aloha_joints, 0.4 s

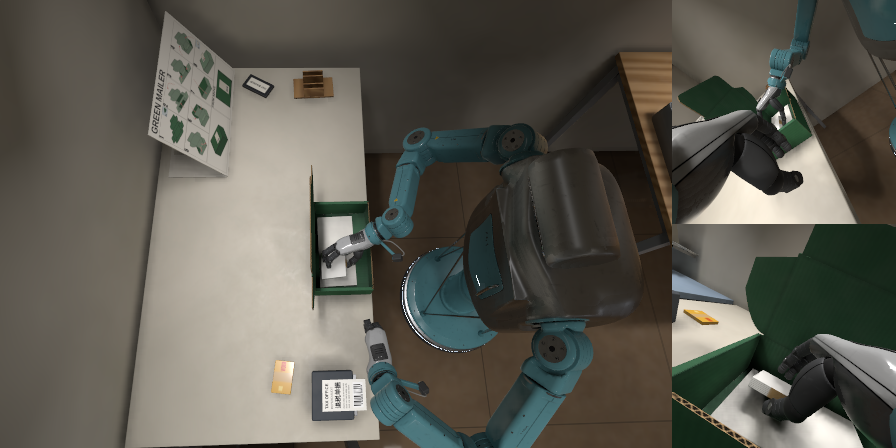R joints 52 27 -65 115 1 -68 78, 542 -17 56, 32 35 -88, 94 1 35, 45, tips 15 16 124, 20 76 125, 4 76 125. L joints 51 54 -30 110 98 -77 -40, 460 202 128, 3 -16 -99, -17 97 -16, 33, tips 15 -22 124, 21 -71 126, 4 -71 125. Torso joints 239. Base. Camera 590 247 1218, -4 -32 -95, -100 3 3
[0.884, 0.937, -0.531, 1.927, 1.713, -1.342, -0.696, 0.35, 0.015, -0.022, 0.124, 0.021, -0.071, 0.126, 0.004, -0.071, 0.125, 0.903, 0.473, -1.128, 2.007, 0.023, -1.188, 1.368, 0.47, 0.015, 0.016, 0.124, 0.020, 0.076, 0.125, 0.004, 0.076, 0.125, 0.239, 0.000, 0.000, 0.000]

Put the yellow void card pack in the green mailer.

[0.884, 0.938, -0.531, 1.928, 1.714, -1.342, -0.696, 0.34, 0.015, -0.023, 0.124, 0.021, -0.071, 0.125, 0.004, -0.071, 0.125, 0.993, 0.458, -1.087, 2.023, 0.260, -1.316, 1.330, 0.55, 0.015, 0.012, 0.124, 0.021, 0.080, 0.125, 0.004, 0.080, 0.125, 0.239, 0.000, 0.000, 0.000]
